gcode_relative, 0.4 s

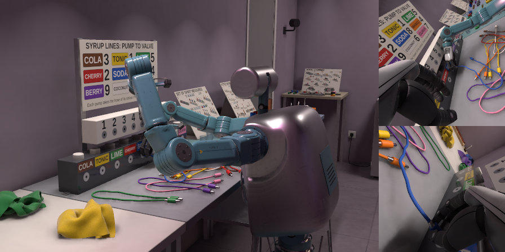R 652 3 61, 27 9 -96, -2 100 9, 9, tips 18 35 124, 24 60 125, 5 59 125. L 425 372 289, 9 -17 -98, -57 80 -19, 25, tips 15 -27 125, 24 -67 125, 6 -67 126. Base. Camera -350 1563 520, 45 -88 -18, -89 -46 0

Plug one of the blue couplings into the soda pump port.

T1 G91 G1 X3.8 Y-2.2 Z-0.6 A0.0 B0.0 C0.0 S0.0
T1 M100 (thumb) 1.6 0.4 -0.1
T2 G91 G1 X0.0 Y0.0 Z0.0 A0.0 B0.0 C0.0 S24.4
